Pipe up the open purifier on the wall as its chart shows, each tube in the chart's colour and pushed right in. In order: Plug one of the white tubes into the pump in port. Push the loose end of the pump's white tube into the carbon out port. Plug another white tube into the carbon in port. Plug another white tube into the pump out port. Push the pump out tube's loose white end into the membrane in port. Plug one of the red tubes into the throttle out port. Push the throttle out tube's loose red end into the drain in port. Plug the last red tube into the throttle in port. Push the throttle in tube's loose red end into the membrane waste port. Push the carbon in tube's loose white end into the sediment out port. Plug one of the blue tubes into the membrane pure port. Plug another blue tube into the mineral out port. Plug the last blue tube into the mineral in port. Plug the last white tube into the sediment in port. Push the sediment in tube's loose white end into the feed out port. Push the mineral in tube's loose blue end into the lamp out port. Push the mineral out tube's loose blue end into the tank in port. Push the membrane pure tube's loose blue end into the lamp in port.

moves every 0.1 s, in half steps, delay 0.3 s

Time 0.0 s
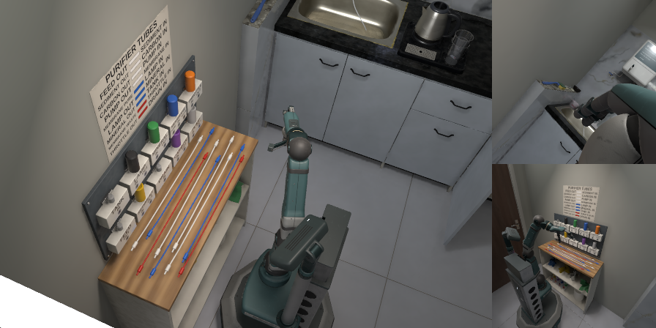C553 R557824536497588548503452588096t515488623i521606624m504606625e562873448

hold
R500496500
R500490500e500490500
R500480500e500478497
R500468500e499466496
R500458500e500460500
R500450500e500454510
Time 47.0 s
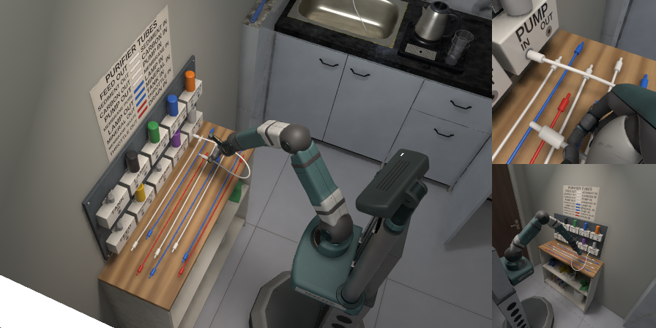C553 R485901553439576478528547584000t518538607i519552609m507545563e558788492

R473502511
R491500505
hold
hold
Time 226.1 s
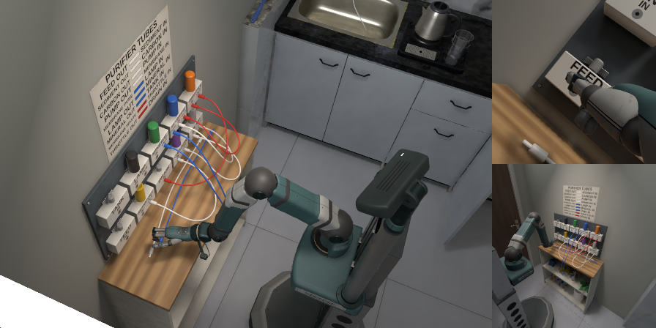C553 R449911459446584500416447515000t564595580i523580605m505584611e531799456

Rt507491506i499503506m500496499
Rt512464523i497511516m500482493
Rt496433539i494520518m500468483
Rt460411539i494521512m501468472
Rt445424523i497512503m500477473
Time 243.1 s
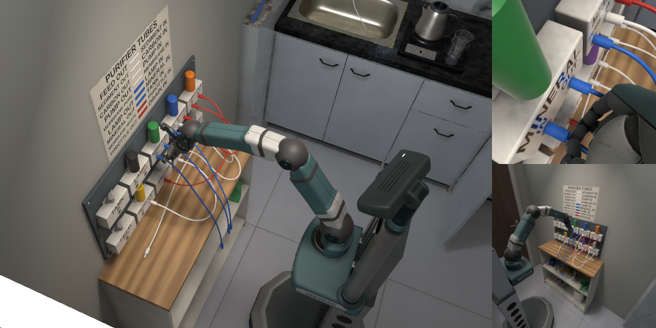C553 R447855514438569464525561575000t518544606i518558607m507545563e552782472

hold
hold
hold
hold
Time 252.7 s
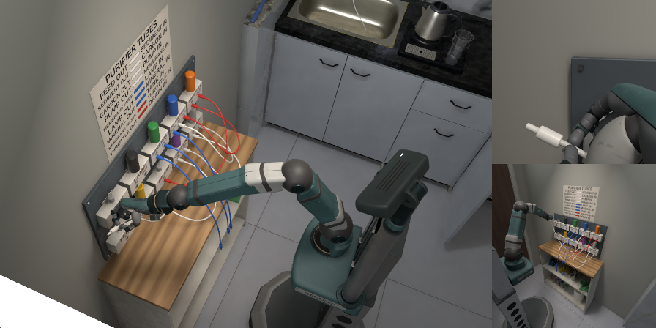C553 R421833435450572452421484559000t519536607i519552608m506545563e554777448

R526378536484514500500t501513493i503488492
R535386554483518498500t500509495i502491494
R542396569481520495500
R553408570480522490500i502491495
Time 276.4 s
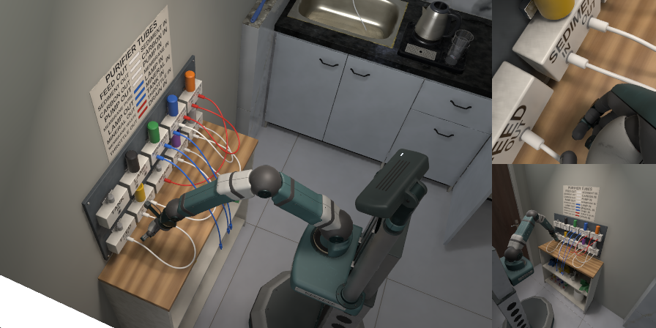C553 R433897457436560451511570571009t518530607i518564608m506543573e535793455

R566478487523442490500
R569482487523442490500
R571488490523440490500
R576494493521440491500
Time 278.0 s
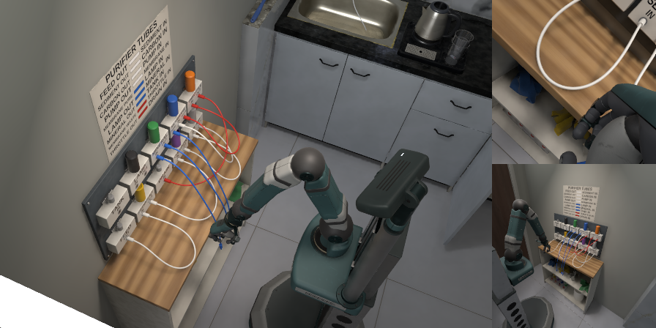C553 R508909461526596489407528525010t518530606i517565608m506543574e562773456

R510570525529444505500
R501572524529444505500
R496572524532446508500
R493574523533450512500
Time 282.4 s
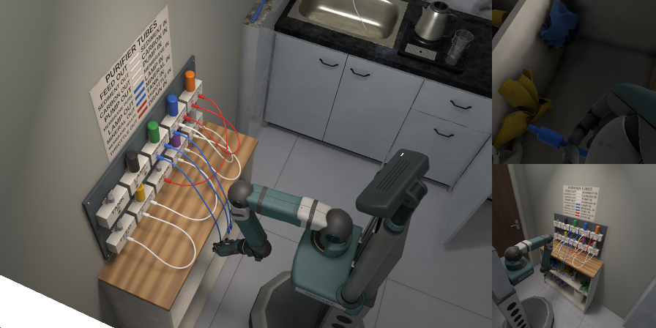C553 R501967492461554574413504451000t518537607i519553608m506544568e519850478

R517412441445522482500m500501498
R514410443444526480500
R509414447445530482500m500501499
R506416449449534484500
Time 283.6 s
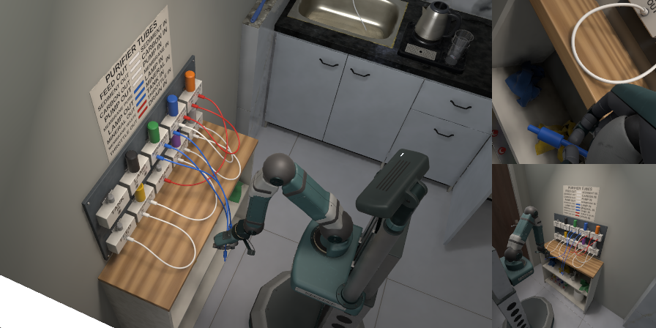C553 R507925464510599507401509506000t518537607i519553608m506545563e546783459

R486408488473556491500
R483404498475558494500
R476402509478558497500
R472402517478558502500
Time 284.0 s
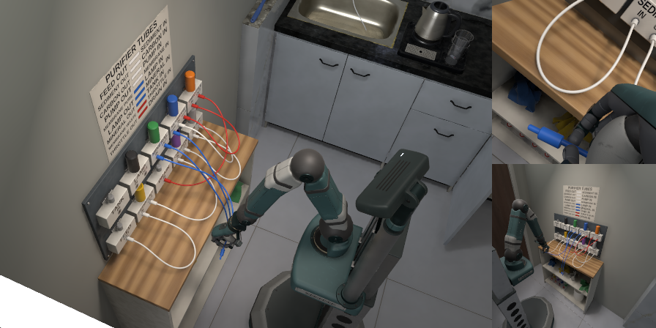C553 R506906456517596477411525539000t518537607i519553608m506545563e565771455

R469400525481560505500
R468400530481558508500
R465398533480558510500
R463398534480558510500
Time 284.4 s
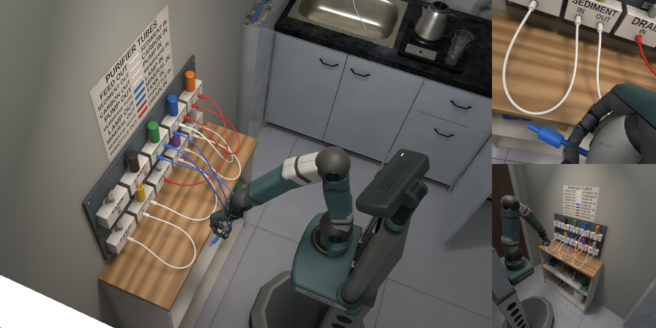C553 R501885457504590456436536568000t518537607i519553608m506545563e581766453

R460404539480558510500
R452416543479558512500
R439438548477556510500
R427464552479554509500
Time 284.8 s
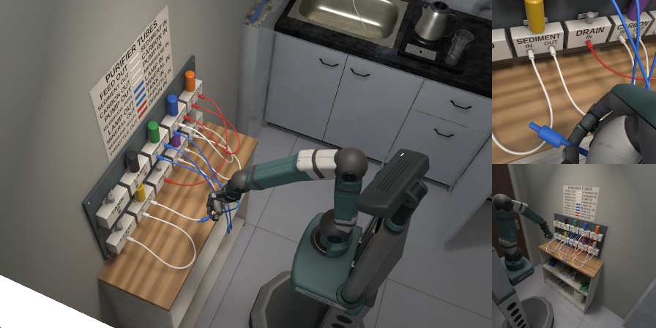C553 R492863463476582447467544583000t518538607i519553608m506545563e592764451

R418494557481548508500
R415518557485542507500
R415530557487536506500
R418534554487532506500
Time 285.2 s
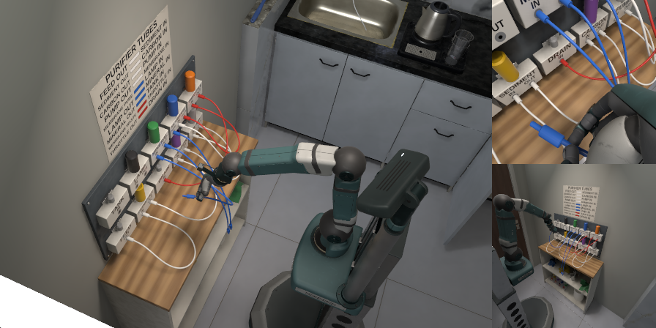C553 R478848473449571451499556583000t518538607i519553608m506545563e588765453

R427528547491524505500
R437516537495514504500
R448508528
R456504522
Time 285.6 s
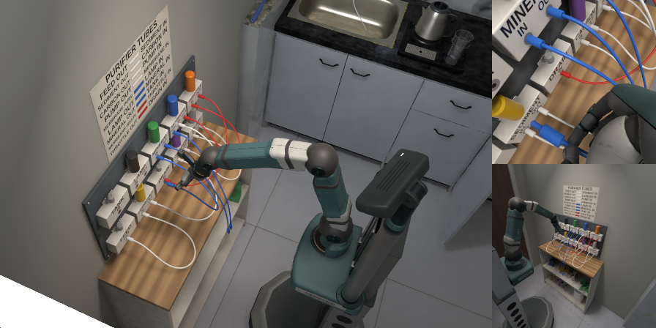C553 R459853484434564460519565573000t518538607i519553608m506545563e570770459

R473502514500502500500
hold
hold
R502500499501500502500
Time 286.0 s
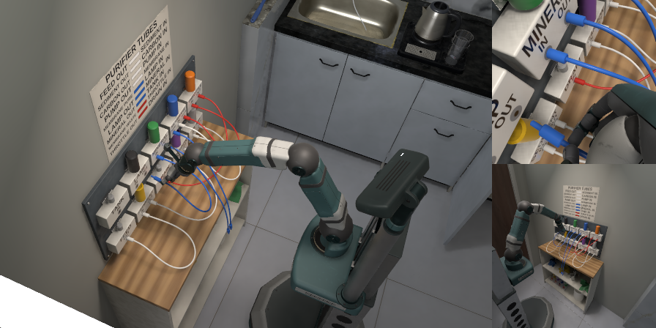C553 R447855491431562463523567571000t518538607i519553608m506545563e559775462

R500500500
hold
hold
hold
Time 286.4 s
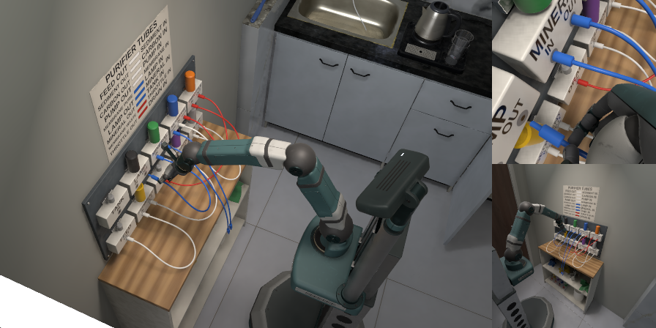C553 R446856491431562463523567570000t518538607i519553608m506545563e558776463

hold
hold
hold
R498500501
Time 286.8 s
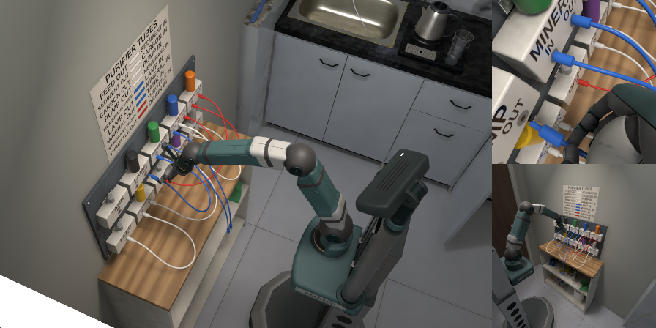C553 R446855491430562463523567570000t518538607i519553608m506545563e558776463

R492502503
R489502506
R489502506
R491500505
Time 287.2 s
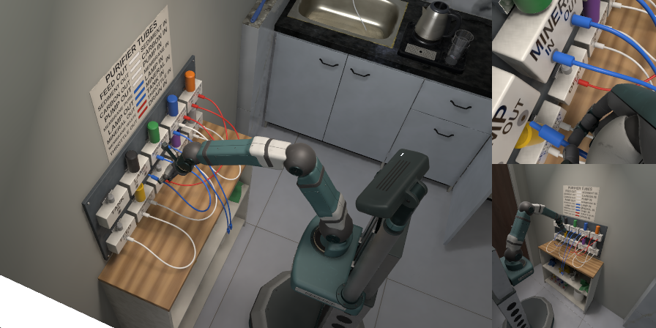C553 R446855491430562463523567570000t518538607i519553608m506545563e558776463

R491500505
R492500506
R496498508
R496496508
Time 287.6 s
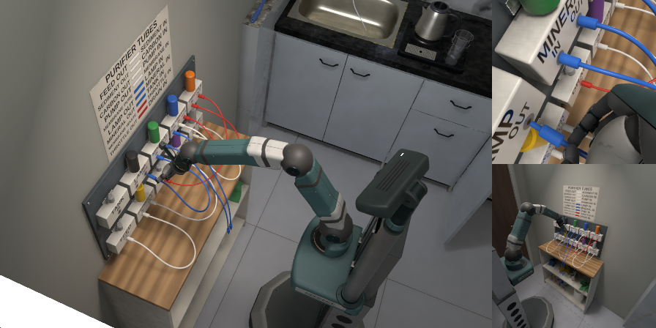C553 R443856492431562463523567571000t518538607i519553608m506545563e556777464

R493498508
hold
hold
Rt502515491i503486491
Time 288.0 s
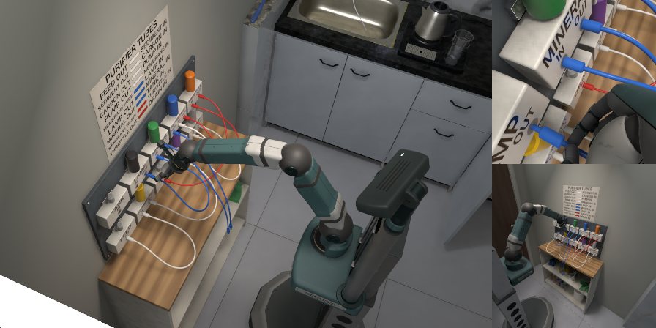C553 R442856494431562464523567571000t518538607i519553608m506545563e555778464

R492500503t502516490i503485490
R491500505
R487500506
R484502505
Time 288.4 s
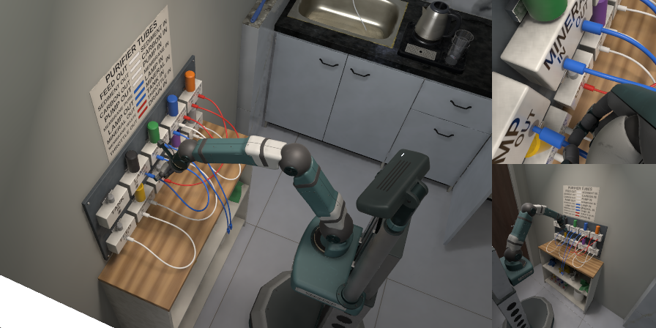C553 R442856494431562464523567571000t518538607i519553608m506545563e554778464

R482502506
R482500506
R481500508i503485490
R478502507
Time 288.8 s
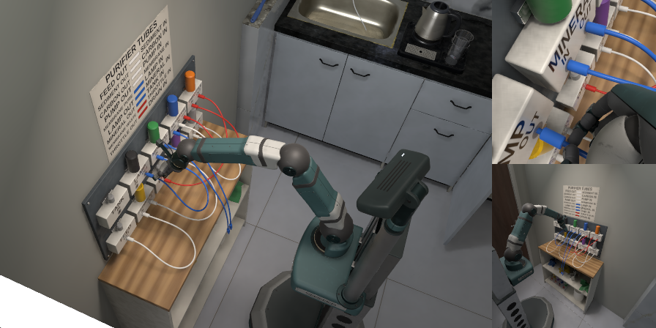C553 R441856495431562464523567571000t518538607i519552608m506545563e553779465

R475502507
R473502508
R475504507
R479500506
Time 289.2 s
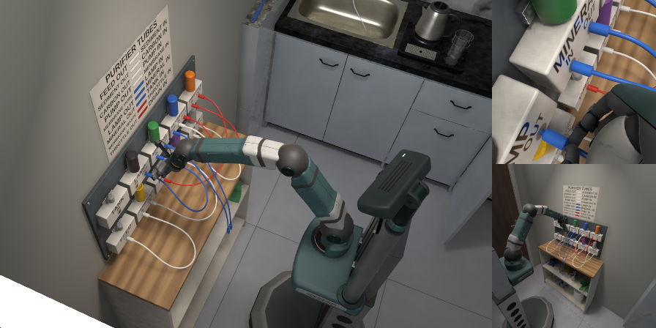C553 R440856495431562464523567571000t518538606i519552607m506545563e552780465

hold
hold
hold
hold
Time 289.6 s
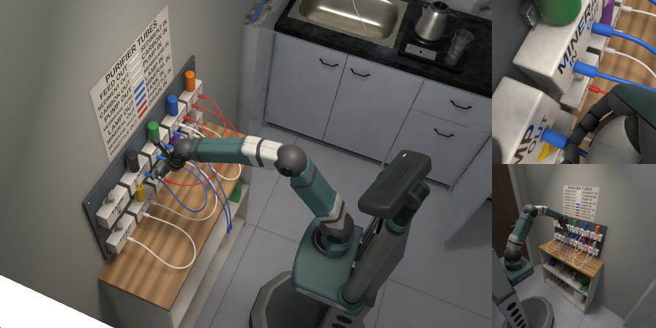C553 R439856495431562464523567571000t518538606i519552607m506545563e551781466

R487500503
R494500502t501512494i502490494m500500502
R502496503t500503498i500500498m500500504
R508490507t500496500i499508500m500499510
R516482510500500497500t500494500i499509500m500499506
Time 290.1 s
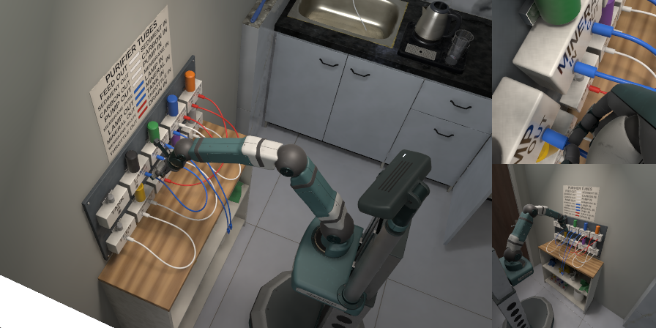C553 R439856495430562464523567571000t518538606i519552607m506545563e551780465

R531474511502496496500i499508500
R556468497511478491500t500494501i499506500m500500502
R576464483517456486500t500496500
R585464476521446481500m500500502
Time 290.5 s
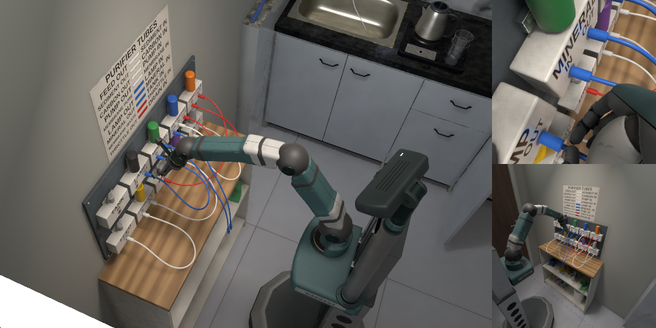C553 R441854497431562464523567571001t518535606i518558607m507544570e554779465

R586466473521442481500m500500502
R585474472521440481500
R585484472519440482500
R587498472519440482500
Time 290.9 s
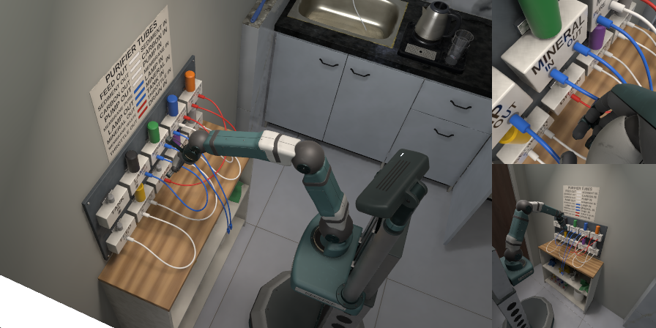C553 R456847494447572455508557582009t518530606i518564607m507544572e565772462

R590514475518438484500
R594536477516438482500
R595556481515440483500
R593576485514444486500
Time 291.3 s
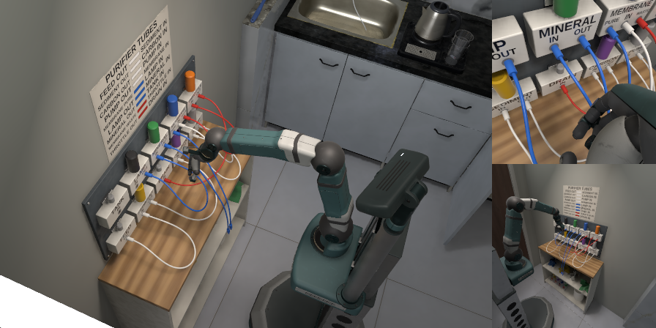C553 R476844488478584451476545586010t518529606i518565607m507543574e578767458

R591590487514448489500
R587598488514448489500
R582602491514448489500
R573608496515444493500
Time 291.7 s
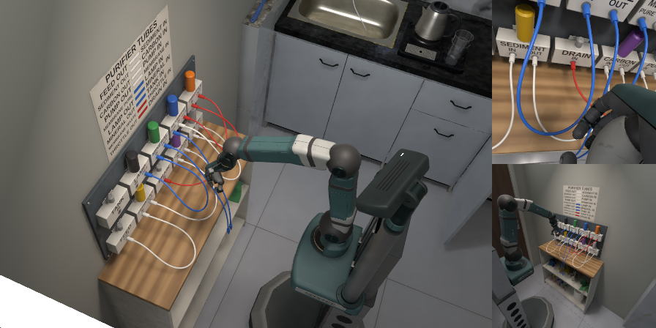C553 R498856484508591458445539574010t518529606i518565607m507543574e588765455

R564616501518442494500
R548620506520440497500
R533622510523440500500
R518620514524440501500
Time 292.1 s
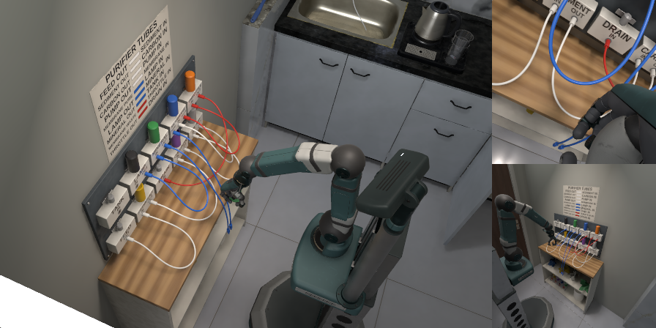C553 R516878483527593476422536552010t518529606i518565607m507543574e589765454

R506620518525440503500
R496620521529442505500
R489620521531444507500
R488618520533444507500
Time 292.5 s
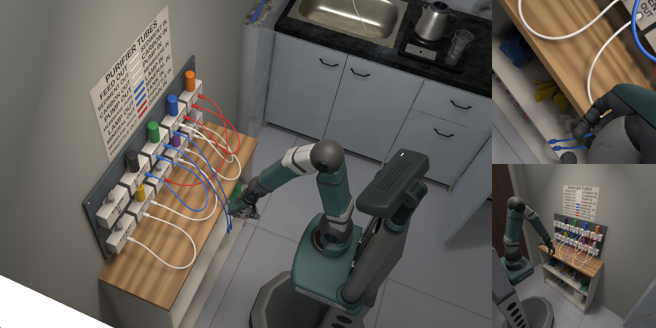C553 R524904486533594505407532518010t518529606i518565607m507543574e574769462

R488618520536446510500
R486612518539454518500
R484604515542464528500
R483592511542472538500
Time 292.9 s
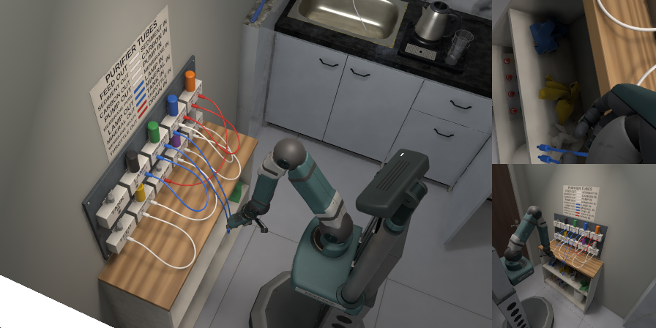C553 R522930491521591537405528484010t518529606i518565607m507543574e549785475

R482582506543480545500
R484576505542486551500
R485568504538488549500
R492542499525494531500
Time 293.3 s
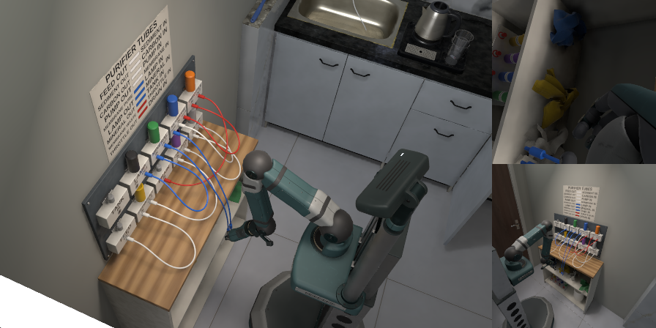C553 R518951496492576564408519465010t518529606i518565607m507543574e528818485

R496514498510498513500
hold
hold
hold
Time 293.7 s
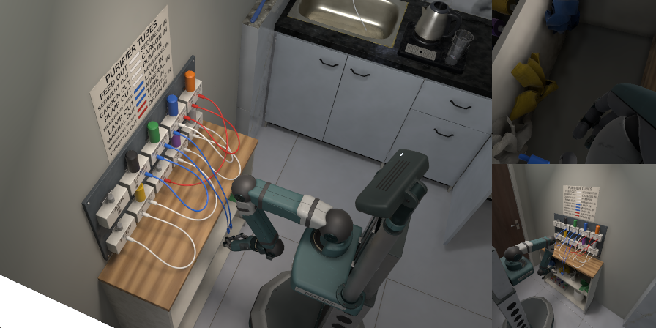C553 R515964497466551579408501460010t518529606i518565607m507543574e522854486

hold
R490508523501504494500t500501500i500499500
R480516546500506490500t500505498i501495498m500500499
R480516552500508490500t500502500i500499500m500500501
R483508546501508494500t501506498i501495498m500500498
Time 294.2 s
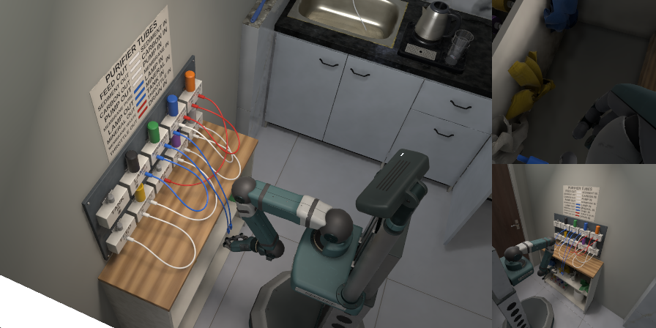C553 R514964497465550579408500460010t518529606i518565607m507543574e522855486

R485504540500506497500t500500501i500499500m500500501
R490502533499506498500t501505498i501495498m500500498
R493500521500504500500t500499501i500500501m500500501
Rt500504498i500495499m500500499
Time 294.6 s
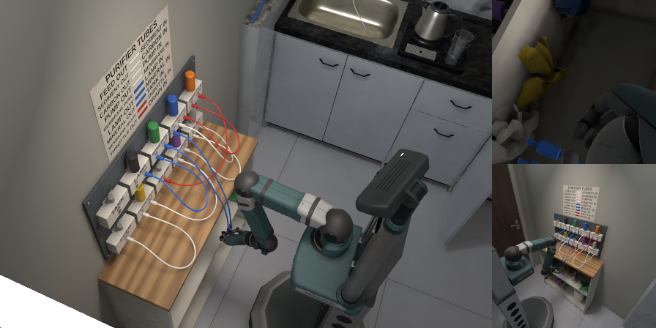C553 R511967507472551581407506465005t518532605i518562607m507543573e525851491

Rt499497502i499502502m500500502
Rt499503502i500497502
Ri500497502
hold
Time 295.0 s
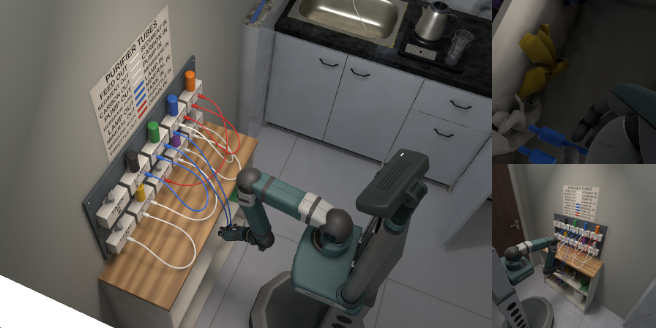C553 R509967511475552582406506467000t518536605i519558606m507543573e526850493

Rt500503500i500495500
Rt500504499i501494499
Rt500505499
Rt500501499i500498499
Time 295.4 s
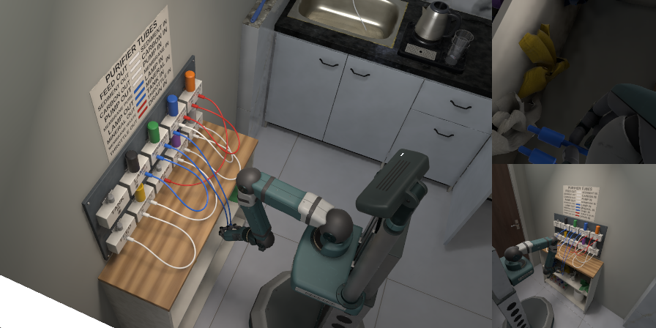C553 R509967511475552582406506467000t517537607i518556609m507543574e526850493

Rt501506496i501494496m500500499
Rt501511493i502489493m500500497
Rt502515491i503486491
Rm500500497
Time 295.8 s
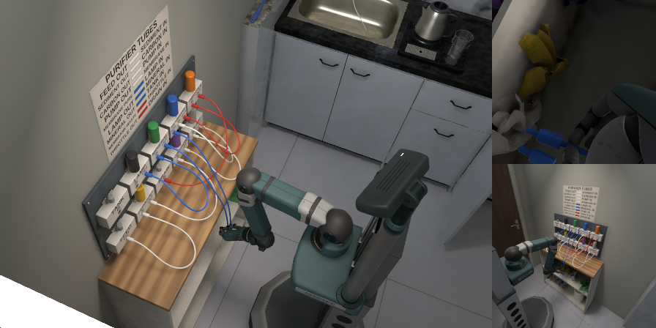C553 R509967511475552582406506467000t517537608i519554609m507543574e526850493

Rm500500497
Rm500500497
Rm500500497
Rm500500497
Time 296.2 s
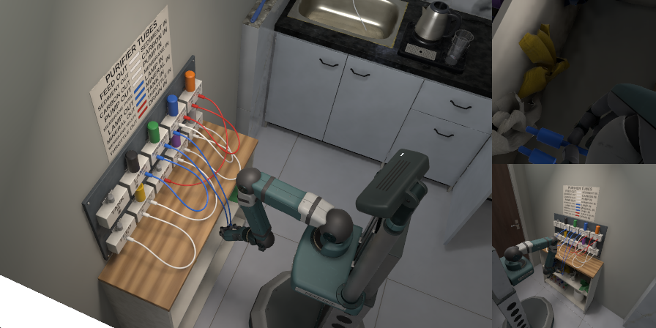C553 R509967511475552582406506467000t518538607i519554608m507543571e526850493

R502494496494502499500m500500497
R509462475475508497500m500500497
R514428450453516496500m500500497
R516410439442522495500
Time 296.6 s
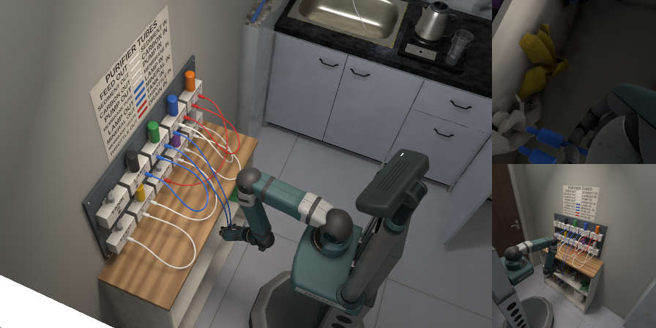C553 R509967511475552582406506467000t518538607i519554608m507543567e526850493

R514410440440528491500m500501498
R510416444443530492500
R504418446444534490500
R499420447447538488500m500501499
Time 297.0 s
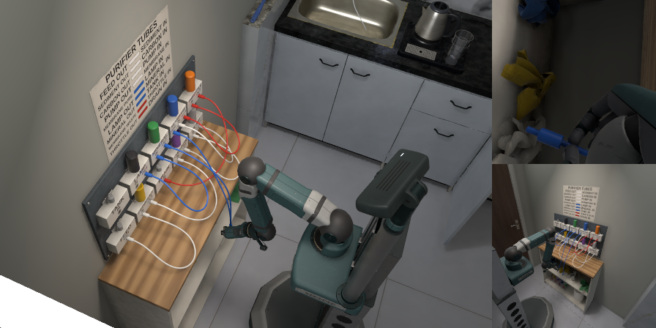C553 R513953501487577562402500479000t518538607i519554609m507543564e526828489

R496420447449540487500
R496420447453542486500
R496420447455544485500
R492418445458548482500
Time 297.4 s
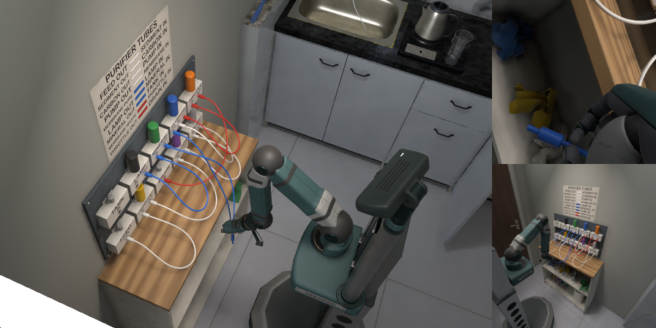C553 R514936488505596528400504504000t518538607i519553608m507545563e537799478

R488414443461550482500
R480406442465552484500
R472402438469554486500
R461398437473556491500
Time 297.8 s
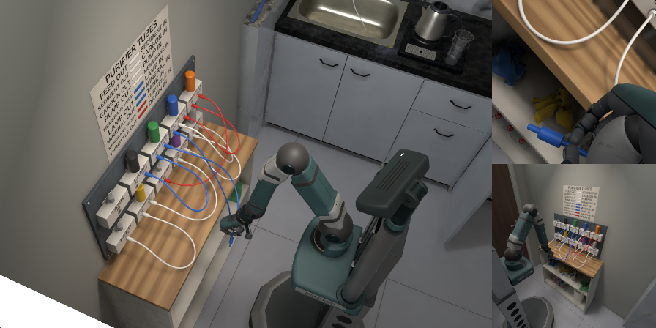C553 R514919475520598492408521533000t518538607i519553608m507545562e553779466

R452396436475556497500
R445396439477552503500
R437398443481550508500
R433400444479548512500
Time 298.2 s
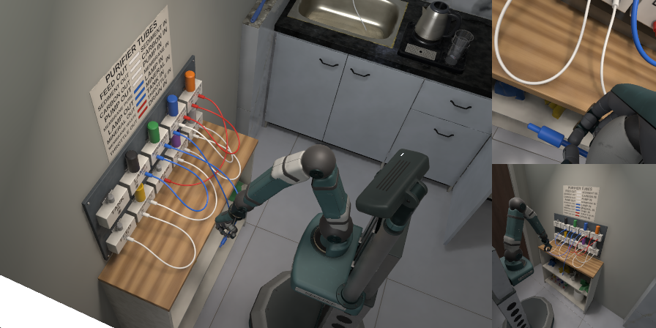C553 R508898462518591463429538559000t518538607i519553608m507545562e570769457

R431402445478548514500
R431402445477548513500
R431404445476548514500
R428408447473548514500
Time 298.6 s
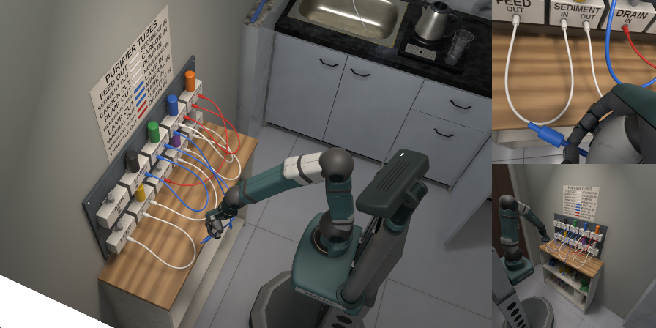C553 R493876449495585447452545575000t518538607i519553608m507545562e582766452

R425414452471550512500
R412436470472552509500
R401460491471552508500
R401492514475550504500
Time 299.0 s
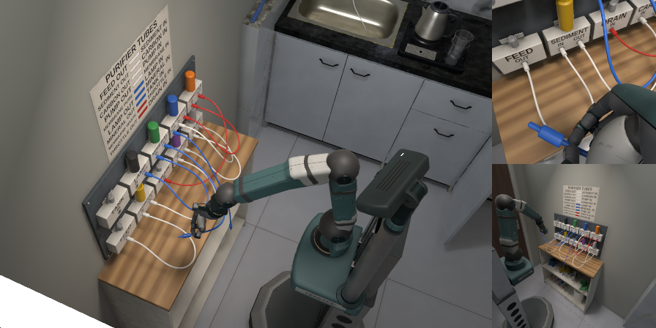C553 R477855438467572439475556579000t517538607i519553608m507545562e585765450

R405516531480546503500
R407530543482540504500
R409534546484536502500
R422528543488528501500
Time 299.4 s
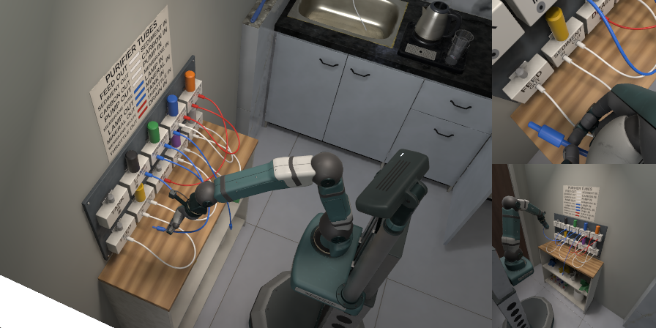C553 R456848438442559444502570572000t517538607i519553608m507545562e574768449

R436518535493518501500
R447510529498510501500
R453504524498506501500
R471502515
